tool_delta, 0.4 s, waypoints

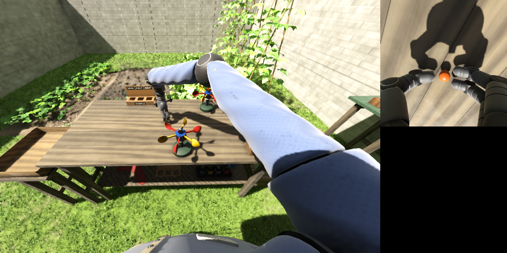R -210 670 794, 0 100 1, 44 1 -90, 36, tips 0 -30 159, 15 29 160, -15 28 160. Base. Camera 1506, 0 70 72, 100 0 0

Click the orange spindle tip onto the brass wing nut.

R500500501500500500488t500507500i500495500m500495500 B500500500
